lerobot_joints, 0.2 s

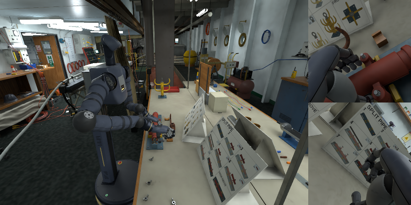R joints 25 78 -63 128 -12 -48 82, 469 -308 153, 40 -8 -91, 91 15 38, 28, tips 16 17 107, 16 77 107, 6 44 74, -10 40 66, -22 39 60. L joints 0 7 -58 114 -30 -84 62, 360 -33 54, 8 -9 -99, -99 -9 -7, 63, tips 15 -8 124, 20 -86 125, 4 -86 125, -12 -87 121, -27 -87 110. Torso joints 788. Base. Camera 469 -1066 708, -10 92 -37, 100 9 -3
{"right_j1.pos": 24.6, "right_j2.pos": 77.6, "right_j3.pos": -62.8, "right_j4.pos": 128.2, "right_j5.pos": -11.7, "right_j6.pos": -47.6, "right_j7.pos": 81.9, "right_grip.pos": 29, "right_thumb_x.pos": 15.9, "right_thumb_y.pos": 17.0, "right_thumb_z.pos": 106.8, "right_index_x.pos": 16.1, "right_index_y.pos": 76.6, "right_index_z.pos": 107.1, "right_middle_x.pos": 6.1, "right_middle_y.pos": 43.7, "right_middle_z.pos": 74.2, "right_ring_x.pos": -9.9, "right_ring_y.pos": 40.2, "right_ring_z.pos": 66.0, "right_little_x.pos": -21.5, "right_little_y.pos": 39.1, "right_little_z.pos": 59.7, "left_j1.pos": 0.5, "left_j2.pos": 6.8, "left_j3.pos": -57.6, "left_j4.pos": 114.0, "left_j5.pos": -30.1, "left_j6.pos": -84.2, "left_j7.pos": 62.0, "left_grip.pos": 66, "left_thumb_x.pos": 15.3, "left_thumb_y.pos": -7.6, "left_thumb_z.pos": 124.0, "left_index_x.pos": 20.4, "left_index_y.pos": -86.3, "left_index_z.pos": 125.2, "left_middle_x.pos": 4.1, "left_middle_y.pos": -85.8, "left_middle_z.pos": 125.4, "left_ring_x.pos": -12.1, "left_ring_y.pos": -86.8, "left_ring_z.pos": 121.3, "left_little_x.pos": -27.1, "left_little_y.pos": -87.5, "left_little_z.pos": 109.7, "t1.pos": 788.5, "forward.pos": 0.0, "left.pos": 0.0, "turn_left.pos": 0.0}

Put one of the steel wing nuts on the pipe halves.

{"right_j1.pos": 24.6, "right_j2.pos": 77.6, "right_j3.pos": -62.8, "right_j4.pos": 128.2, "right_j5.pos": -11.6, "right_j6.pos": -47.5, "right_j7.pos": 81.9, "right_grip.pos": 30, "right_thumb_x.pos": 15.9, "right_thumb_y.pos": 17.1, "right_thumb_z.pos": 106.8, "right_index_x.pos": 16.0, "right_index_y.pos": 76.7, "right_index_z.pos": 107.1, "right_middle_x.pos": 6.1, "right_middle_y.pos": 43.6, "right_middle_z.pos": 73.7, "right_ring_x.pos": -9.9, "right_ring_y.pos": 40.1, "right_ring_z.pos": 65.6, "right_little_x.pos": -21.2, "right_little_y.pos": 39.1, "right_little_z.pos": 59.2, "left_j1.pos": 0.6, "left_j2.pos": 6.6, "left_j3.pos": -57.6, "left_j4.pos": 114.4, "left_j5.pos": -30.0, "left_j6.pos": -84.7, "left_j7.pos": 61.6, "left_grip.pos": 67, "left_thumb_x.pos": 14.7, "left_thumb_y.pos": -7.1, "left_thumb_z.pos": 124.1, "left_index_x.pos": 20.5, "left_index_y.pos": -86.1, "left_index_z.pos": 125.2, "left_middle_x.pos": 4.0, "left_middle_y.pos": -85.8, "left_middle_z.pos": 125.6, "left_ring_x.pos": -12.1, "left_ring_y.pos": -87.0, "left_ring_z.pos": 121.5, "left_little_x.pos": -27.5, "left_little_y.pos": -90.8, "left_little_z.pos": 108.4, "t1.pos": 788.5, "forward.pos": 0.0, "left.pos": 0.0, "turn_left.pos": 0.0}
